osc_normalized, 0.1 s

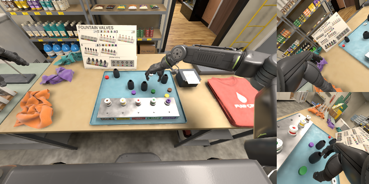R 534 -100 108, -1 0 -100, 28 96 -1, 49, tips 13 8 104, 20 70 105, 6 70 105, -8 34 55, -18 33 49. L 382 402 307, 0 0 -100, -100 0 0, 81, tips 13 10 103, 18 -89 104, 3 -89 105, -11 -90 102, -24 -88 86. Base. Head -1 53. Camera 127 -1 526, 60 -2 -80, -2 -100 0

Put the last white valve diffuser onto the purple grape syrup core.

[0.156, -0.012, -0.002, -0.001, -0.010, -0.022, -0.22, 0.000, 0.000, 0.000, 0.000, 0.000, 0.000, 0.000, 0.000, 0.000, 0.000, 0.000, 0.000, 0.000, 0.000, 0.000, 0.000, 0.000, 0.000, 0.000, 0.000, 0.000, -1.00, 0.000, 0.000, 0.000, 0.000, 0.000, 0.000, 0.000, 0.000, 0.000, 0.000, 0.000, 0.000, 0.000, 0.000, 0.000, 0.000, 0.000, 0.000, 0.000, 0.000]
